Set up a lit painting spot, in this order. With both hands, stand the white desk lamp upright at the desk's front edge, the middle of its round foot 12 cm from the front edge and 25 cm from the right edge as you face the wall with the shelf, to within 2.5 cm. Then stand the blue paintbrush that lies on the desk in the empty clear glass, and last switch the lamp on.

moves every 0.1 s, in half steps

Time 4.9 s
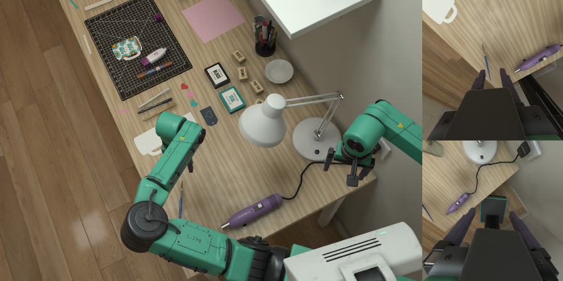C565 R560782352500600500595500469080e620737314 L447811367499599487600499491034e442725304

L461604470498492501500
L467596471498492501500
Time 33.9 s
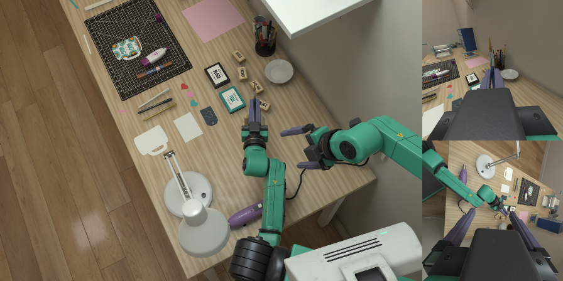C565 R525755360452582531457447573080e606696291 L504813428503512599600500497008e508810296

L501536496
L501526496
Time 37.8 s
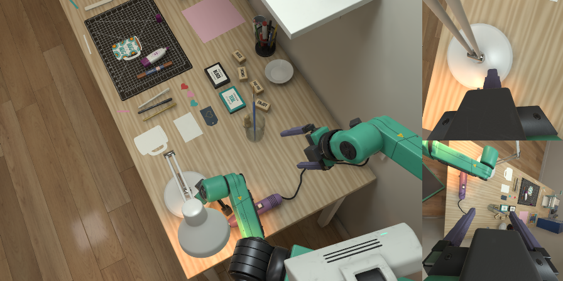C565 R525755359452582531457447573080e606696291 L457852362474594524567500574000e506811285

L501490498
L501478498
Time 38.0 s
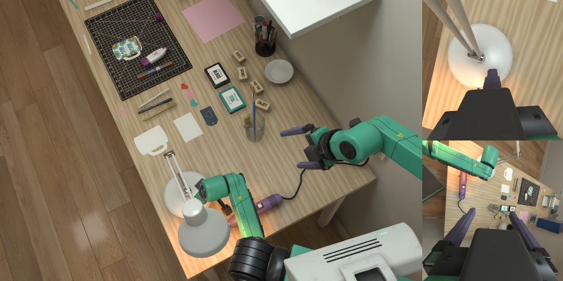C565 R525755360452582531457447573080e606696291 L457851362474594523567500574000e506811285

L501466498
L501462498
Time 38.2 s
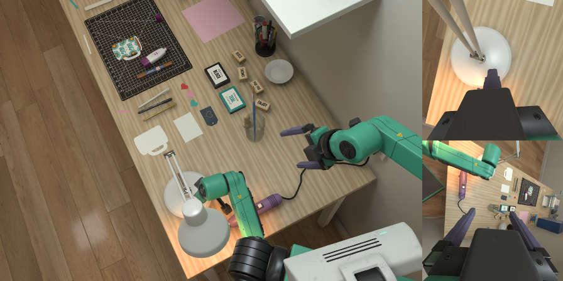C565 R525755360452582531457447573080e606697291 L457847362474594524567500574000e506811286

L501474498
L501490498
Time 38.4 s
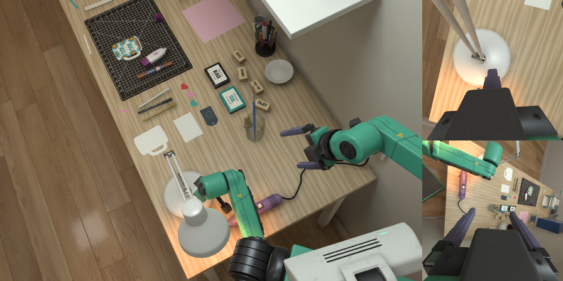C565 R525755359452582531457447573080e606696291 L457845362474594524567500574000e506811287

hold
hold
L516486511503504497515
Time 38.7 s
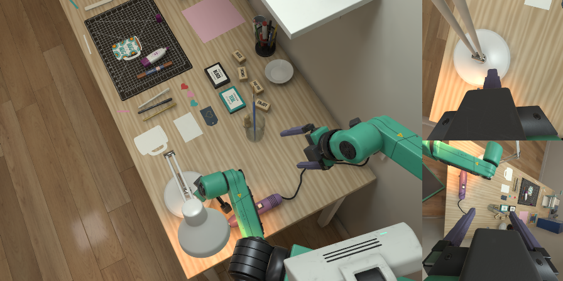C565 R525755360452582531457447573080e606696291 L457845362474594523567500574000e506811287

L532470526508510494540
L548456541513518491540e501500517
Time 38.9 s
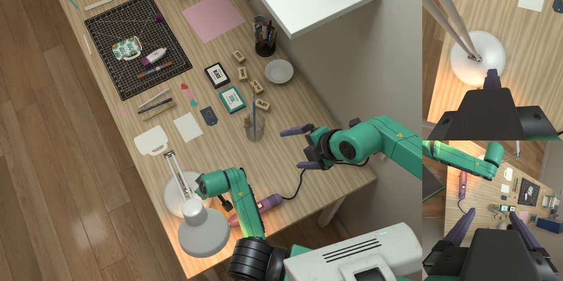C565 R525755359453582531457447573080e606696291 L460843365477594527570497572007e507811288

L559446549515522490540e502498521
L564442552516524488529e504498528
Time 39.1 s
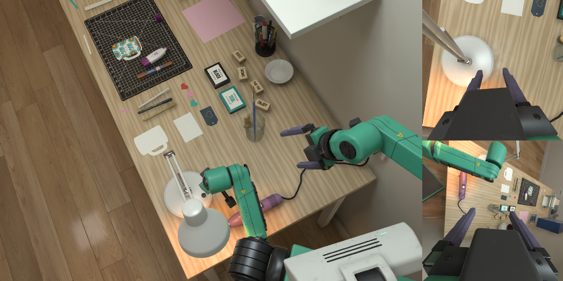C565 R525755360452582531457447573080e606696291 L466837370483593533575490566047e507810290

L562444552516522488533
L550454542514518489500
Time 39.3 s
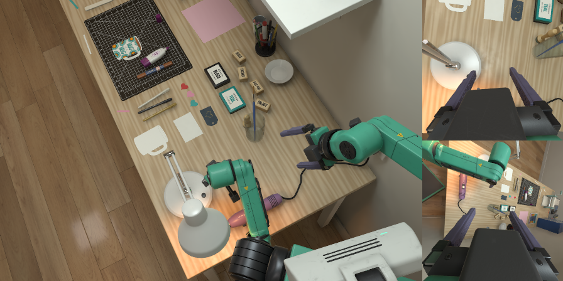C565 R525755359452582531457447573080e606696291 L473831376490591540579483559080e507810294

L537464530511514493500
L521480515507508496500
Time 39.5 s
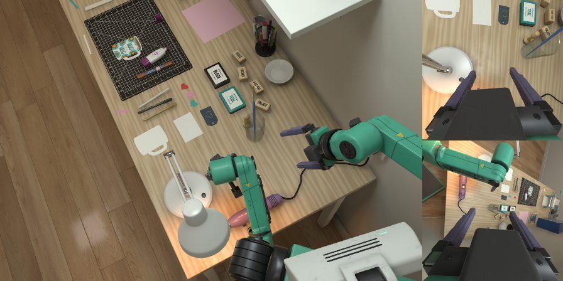C565 R525755360452582531457447573080e606696291 L477828380494590544582479554080e508810296

hold
hold
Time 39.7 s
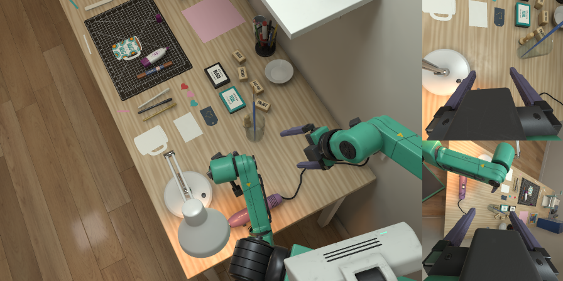C565 R525755360452582531457447573080e606696291 L478827381495589545582478552080e508810296

L501498498
hold
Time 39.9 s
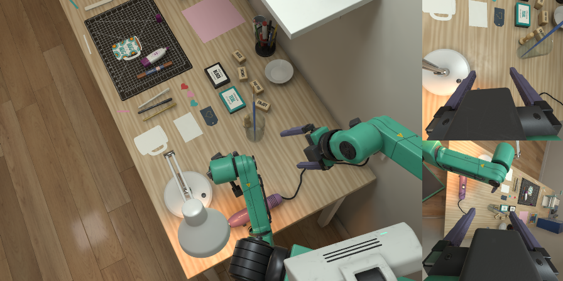C565 R525755359452582531457447573080e606696291 L478827380496589545582478552080e508810296

hold
hold
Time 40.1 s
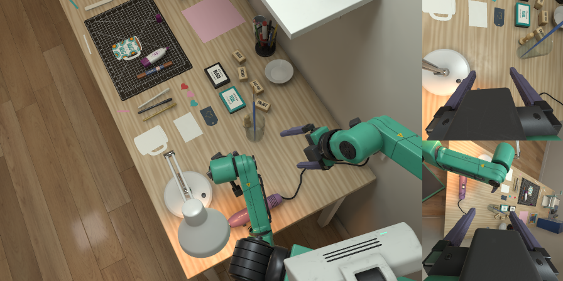C565 R525755360452582531457447573080e606696291 L478827381496589545582478552080e508810296

hold
hold
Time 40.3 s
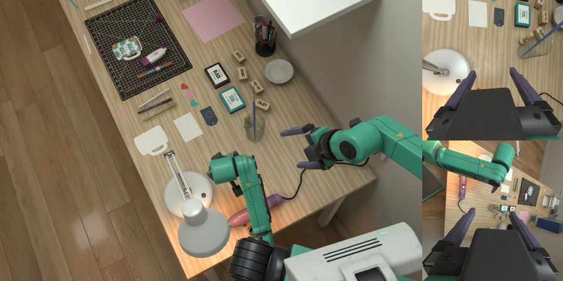C565 R525755360452582531457447573080e606696291 L478827381496589545582478552080e508810296

hold
hold
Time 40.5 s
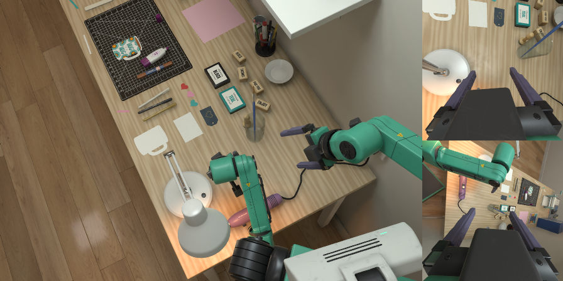C565 R525755360452582531457447573080e606696291 L478827381496589545582478552080e508810296

done
